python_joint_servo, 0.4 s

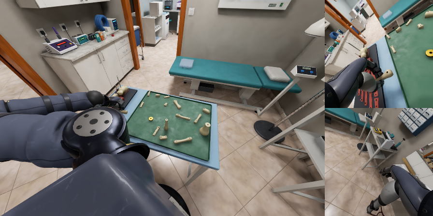R joints 40 124 -42 121 100 -45 23, 383 -492 284, 0 0 -100, 99 -17 0, 96, tips 15 -12 123, 21 106 124, 4 106 125, -13 107 122, -28 104 102. L joints 82 144 -112 133 43 -41 57, 174 565 87, 0 1 -100, -70 -72 0, 9, tips 15 -36 124, 23 -60 126, 6 -59 125, -10 -40 60, -21 -39 56. Torso joints 721. Base. Head 51 48. Camera 100 61 591, 43 52 -74, 77 -63 0
right.servo_j([0.704, 2.161, -0.726, 2.114, 1.747, -0.791, 0.400])
right.gripper.move(0.096)
right.move_thumb(0.015, -0.012, 0.123)
right.move_index(0.021, 0.106, 0.124)
right.move_middle(0.004, 0.106, 0.125)
right.move_ring(-0.013, 0.107, 0.122)
right.move_little(-0.028, 0.104, 0.102)
left.servo_j([1.439, 2.513, -1.947, 2.321, 0.743, -0.713, 0.993])
left.gripper.move(0.009)
left.move_thumb(0.015, -0.036, 0.124)
left.move_index(0.023, -0.060, 0.126)
left.move_middle(0.006, -0.059, 0.125)
left.move_ring(-0.010, -0.040, 0.060)
left.move_little(-0.021, -0.039, 0.056)
torso.move(0.721)
base.move(0.000, 0.000, 0.000)
head.move(0.884, 0.831)

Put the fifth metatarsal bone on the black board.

right.servo_j([0.700, 2.159, -0.723, 2.113, 1.744, -0.791, 0.404])
left.servo_j([1.433, 2.435, -1.902, 2.249, 0.670, -0.969, 1.418])
left.gripper.move(0.000)
left.move_thumb(0.016, -0.044, 0.122)
left.move_index(0.023, -0.056, 0.125)
left.move_middle(0.006, -0.055, 0.124)
left.move_ring(-0.010, -0.040, 0.059)
left.move_little(-0.020, -0.039, 0.056)
torso.move(0.722)
head.move(0.882, 0.831)
